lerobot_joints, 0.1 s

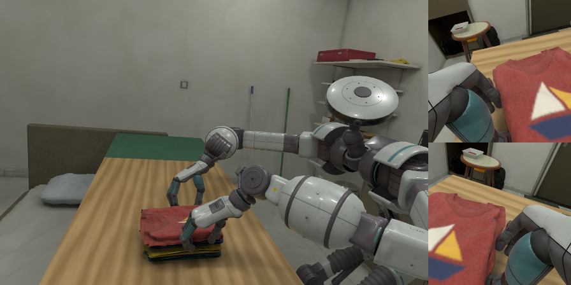R joints 118 43 -79 111 56 -72 82, 788 -39 79, 0 31 -95, 100 -8 -3, 45, tips 21 26 153, 30 90 155, 6 91 154. L joints 119 57 -81 114 61 -66 75, 782 179 77, 1 -31 -95, -99 -14 3, 45, tips 22 -25 153, 29 -90 154, 6 -91 154. Torso joints 277. Base. Camera 998 923 551, -28 -93 -22, -96 26 11
{"right_j1.pos": 117.7, "right_j2.pos": 42.6, "right_j3.pos": -79.0, "right_j4.pos": 111.2, "right_j5.pos": 55.6, "right_j6.pos": -71.9, "right_j7.pos": 81.7, "right_grip.pos": 38, "right_thumb_x.pos": 21.3, "right_thumb_y.pos": 25.5, "right_thumb_z.pos": 153.0, "right_index_x.pos": 29.5, "right_index_y.pos": 90.2, "right_index_z.pos": 154.8, "right_middle_x.pos": 5.9, "right_middle_y.pos": 90.9, "right_middle_z.pos": 154.4, "left_j1.pos": 119.3, "left_j2.pos": 57.4, "left_j3.pos": -81.2, "left_j4.pos": 113.7, "left_j5.pos": 60.8, "left_j6.pos": -65.6, "left_j7.pos": 75.4, "left_grip.pos": 38, "left_thumb_x.pos": 21.5, "left_thumb_y.pos": -25.2, "left_thumb_z.pos": 153.0, "left_index_x.pos": 29.2, "left_index_y.pos": -90.5, "left_index_z.pos": 154.3, "left_middle_x.pos": 5.8, "left_middle_y.pos": -91.3, "left_middle_z.pos": 154.2, "t1.pos": 277.3, "forward.pos": 0.0, "left.pos": 0.0, "turn_left.pos": 0.0}

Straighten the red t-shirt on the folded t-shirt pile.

{"right_j1.pos": 117.6, "right_j2.pos": 41.9, "right_j3.pos": -79.0, "right_j4.pos": 110.9, "right_j5.pos": 55.5, "right_j6.pos": -72.1, "right_j7.pos": 81.9, "right_grip.pos": 37, "right_thumb_x.pos": 21.5, "right_thumb_y.pos": 24.9, "right_thumb_z.pos": 153.7, "right_index_x.pos": 29.5, "right_index_y.pos": 91.2, "right_index_z.pos": 154.8, "right_middle_x.pos": 5.9, "right_middle_y.pos": 90.6, "right_middle_z.pos": 154.9, "left_j1.pos": 119.2, "left_j2.pos": 56.9, "left_j3.pos": -81.2, "left_j4.pos": 113.8, "left_j5.pos": 60.6, "left_j6.pos": -65.8, "left_j7.pos": 75.7, "left_grip.pos": 38, "left_thumb_x.pos": 21.4, "left_thumb_y.pos": -24.5, "left_thumb_z.pos": 153.4, "left_index_x.pos": 29.7, "left_index_y.pos": -90.8, "left_index_z.pos": 153.8, "left_middle_x.pos": 5.8, "left_middle_y.pos": -91.2, "left_middle_z.pos": 154.3, "t1.pos": 277.2, "forward.pos": -0.1, "left.pos": -0.1, "turn_left.pos": 0.0}
